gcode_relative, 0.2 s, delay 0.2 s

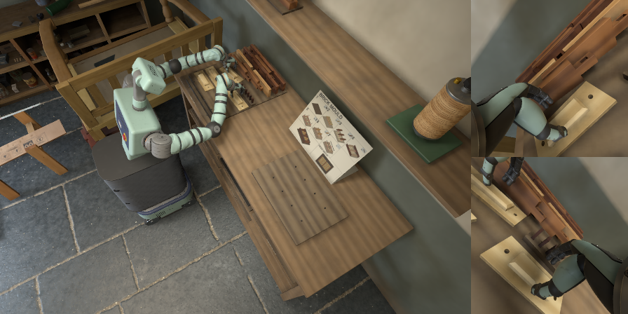R 690 10 63, 0 0 -100, 100 4 0, 51, tips 13 8 105, 18 71 105, 4 72 105. L 764 221 65, 1 0 -100, -98 -19 0, 48, tips 13 -9 105, 18 -70 105, 4 -70 105. Base. Camera 109 -1056 1388, 23 44 -87, 88 -47 0

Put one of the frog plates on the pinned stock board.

T1 G91 G1 X0.1 Y0.5 Z-3.4 A0.4 B0.0 C0.0 S51.1
T2 G91 G1 X-0.3 Y0.7 Z-4.3 A0.0 B0.1 C0.4 S48.1
